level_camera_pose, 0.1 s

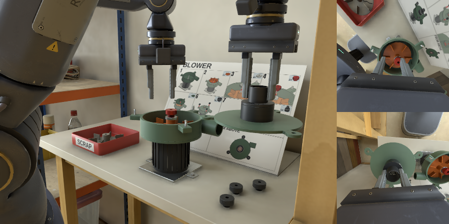R 169 77 499, 0 100 0, -85 0 53, 35. L -17 109 676, 1 100 0, 99 -1 15, 42. Base. Camera 304, 0 23 97, 100 0 0
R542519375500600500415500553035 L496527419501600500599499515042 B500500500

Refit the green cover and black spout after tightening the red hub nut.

R542519375500600500415500553025 L485525426500600500588500548082
